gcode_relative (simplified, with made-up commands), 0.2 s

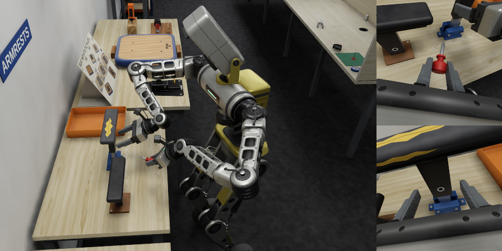R 486 -129 151, 84 -31 -44, -35 -94 0, 80. L 412 61 154, 48 -57 -67, -77 -64 0, 26. Base. Camera 744 1082 1171, -34 -71 -61, -91 42 2

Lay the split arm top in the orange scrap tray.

T1 G91 G1 X14.8 Y-5.2 Z0.2
T2 G91 G1 X0.0 Y0.0 Z0.0 A0.0 B0.0 C0.0 S0.0
